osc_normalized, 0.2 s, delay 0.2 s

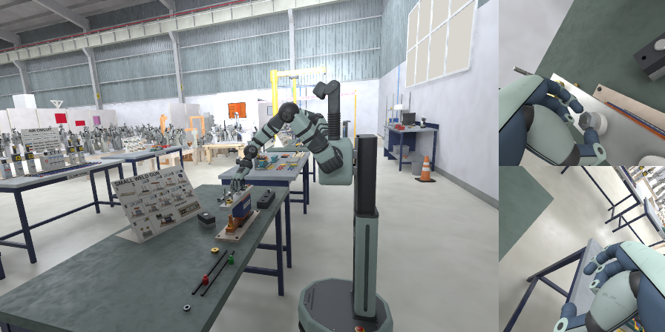R 509 -409 314, 0 0 -100, 98 -20 0, 26, tips 13 13 91, 13 66 91, 5 37 62, -8 34 55. L 479 352 170, 0 0 -100, -32 -95 0, 14, tips 14 -21 90, 14 -58 92, 5 -36 62, -9 -34 55. Base. Camera 51 1452 518, 31 -93 -19, -95 -31 -6

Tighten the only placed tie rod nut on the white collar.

[0.000, 0.000, 0.000, 0.000, 0.000, 0.000, 0.36, 0.000, 0.000, 0.000, 0.000, 0.000, 0.000, 0.000, 0.000, 0.000, 0.000, 0.000, 0.000, 0.003, -0.005, 0.001, 0.002, 0.003, 0.464, 0.65, 0.000, 0.000, 0.000, 0.000, 0.000, 0.000, 0.000, 0.000, 0.000, 0.000, 0.000, 0.000, 0.000, 0.000, 0.000]
